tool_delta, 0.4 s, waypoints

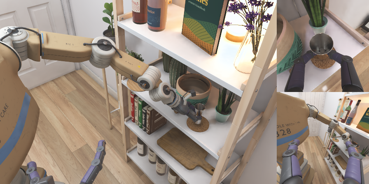R -150 426 286, -23 16 96, 96 -15 25, 126, tips 0 -74 146, 0 74 147. L 252 770 723, 74 67 10, 14 0 -99, 13, tips 0 14 145, 0 -16 146. Camera 826, -1 66 75, 100 1 0

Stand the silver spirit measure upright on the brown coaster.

R501500501500500500500 L497500504500496500488t500486494i500521491
